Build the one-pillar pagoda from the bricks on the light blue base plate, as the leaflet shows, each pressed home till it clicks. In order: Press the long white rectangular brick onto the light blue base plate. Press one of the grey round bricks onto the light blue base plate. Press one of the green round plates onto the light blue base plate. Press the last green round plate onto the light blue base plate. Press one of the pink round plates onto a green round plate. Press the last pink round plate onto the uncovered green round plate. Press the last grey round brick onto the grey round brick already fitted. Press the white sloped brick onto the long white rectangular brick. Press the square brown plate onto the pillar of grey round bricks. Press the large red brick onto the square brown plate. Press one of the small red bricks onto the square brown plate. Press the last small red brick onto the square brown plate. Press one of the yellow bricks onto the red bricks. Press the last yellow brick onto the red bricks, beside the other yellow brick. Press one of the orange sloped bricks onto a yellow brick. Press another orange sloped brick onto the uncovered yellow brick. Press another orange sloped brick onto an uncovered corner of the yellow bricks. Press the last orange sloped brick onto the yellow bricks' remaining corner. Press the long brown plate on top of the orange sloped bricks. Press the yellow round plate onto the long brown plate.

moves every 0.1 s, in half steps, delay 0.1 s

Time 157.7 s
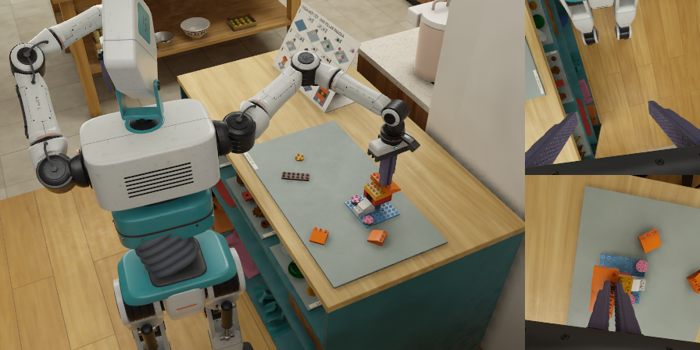C542 R582813584500600500411500455008e520732625 L385753638500600500405500468128e335698583

R500512500
R500516502
R500520502498500502500
hold
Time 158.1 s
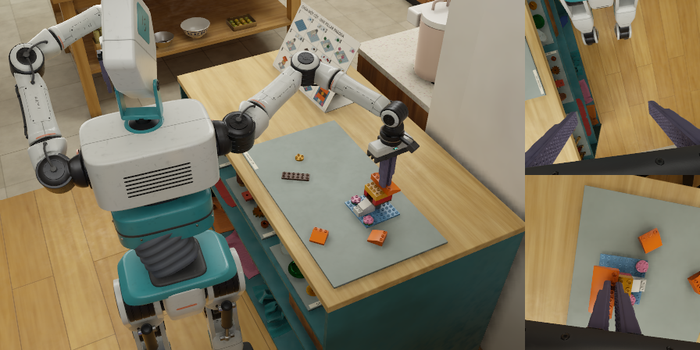C542 R582814583501600500411500455008e521732624 L385753638500600500405500468128e335698583

hold
hold
R498508502
R500502502500500500511
R500500502
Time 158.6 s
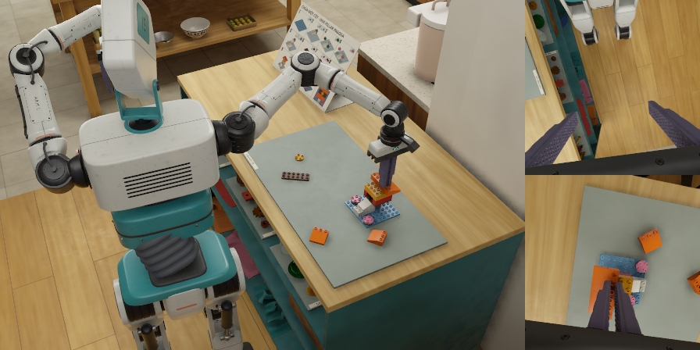C542 R582814583500600499411500455008e520733625 L385754638500600500405500468128e335698583

hold
hold
hold
hold
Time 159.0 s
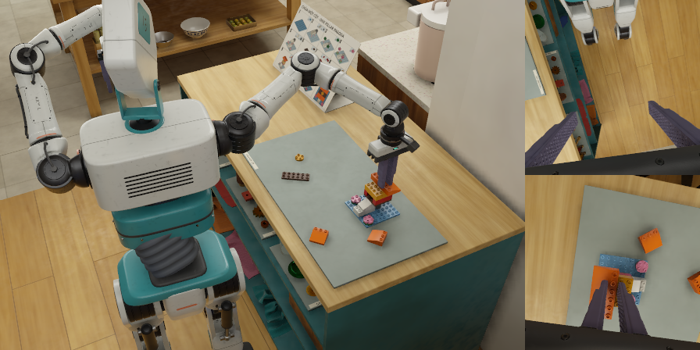C542 R582814584500600499411500455019e520732625 L385753638500600500405500468128e335698583

R500496500
R498480498
R493464497502502500540
R477464488502510500540
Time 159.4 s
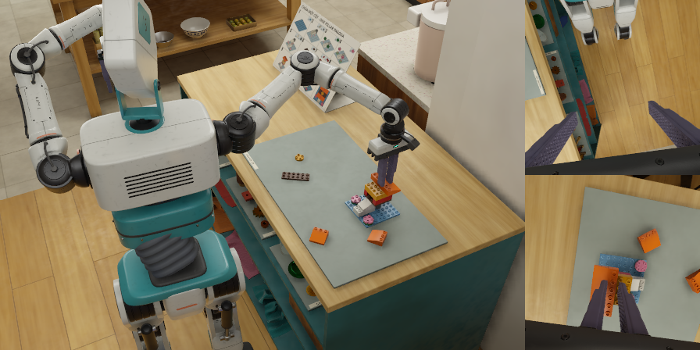C542 R582809583501600500411500455040e519731625 L385753638500600500405500468128e335698583

R456476477500520502521
R440504468500528502500
R433528463500534500500
R431538462500534500500
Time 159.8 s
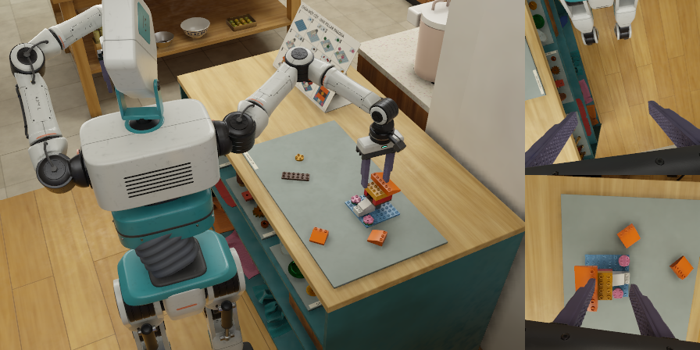C542 R571808578500600500404500471061e516730627 L385753638500600500405500468128e335698583

R429540462500534502500e491510508
R428540460498534502500
R428540460498534500500
R429540462500534500500
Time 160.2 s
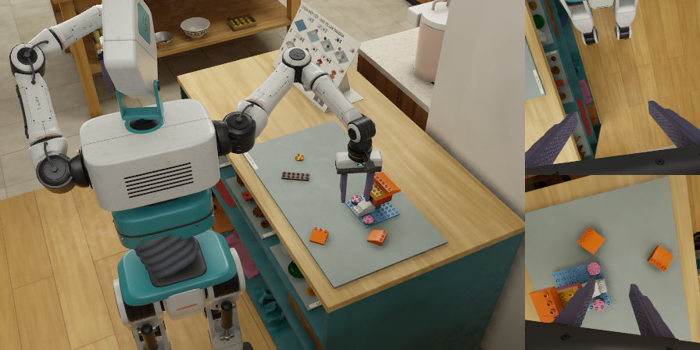C542 R556817569501600500400501498061e514731629 L385753638500600500405500468128e335698583

R429540462500532502500
R433538463498532502500
R438534466498530502500
R447528470500524502500
